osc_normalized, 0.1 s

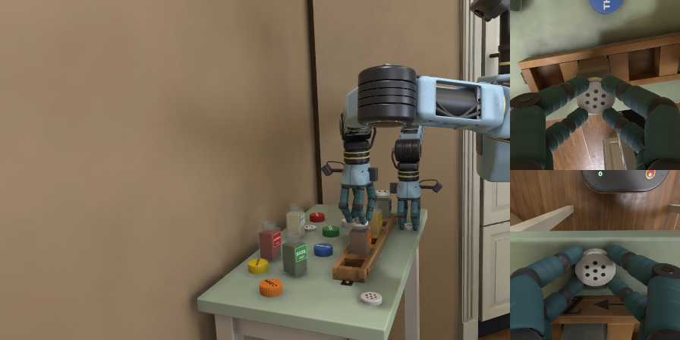R 299 -148 15, 0 0 -100, 0 100 0, 22, tips 18 -19 131, 19 19 131, -19 21 131, -19 -20 131. L 378 153 116, 0 0 -100, -17 -99 0, 10, tips 19 13 129, 19 -13 129, -19 -15 129, -19 16 129. Base. Camera 135 1168 420, 45 -88 -17, -90 -44 -7

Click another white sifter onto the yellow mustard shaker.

[0.002, 0.001, -0.001, 0.000, 0.000, 0.000, 0.95, -0.001, 0.027, -0.013, 0.000, -0.033, -0.020, 0.000, -0.034, -0.019, 0.000, 0.039, -0.020, 0.002, 0.001, 0.006, 0.000, 0.000, 0.000, 1.00, 0.000, 0.000, 0.000, 0.000, 0.000, 0.000, 0.000, 0.000, 0.000, 0.000, 0.000, 0.000, 0.000, 0.000, 0.000]
